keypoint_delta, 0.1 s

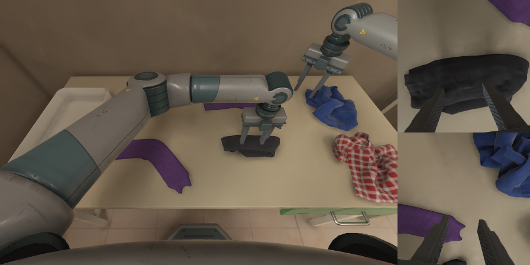R 426 478 536, 0 100 0, 75 0 -66, 50. L 208 575 362, 0 100 -1, 100 0 -1, 67. Base. Head 0 55. Camera 1424, 0 82 57, 100 0 0

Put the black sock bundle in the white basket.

R501499501500501500500501500 L502514500500501500500501500 B500500500 E501500
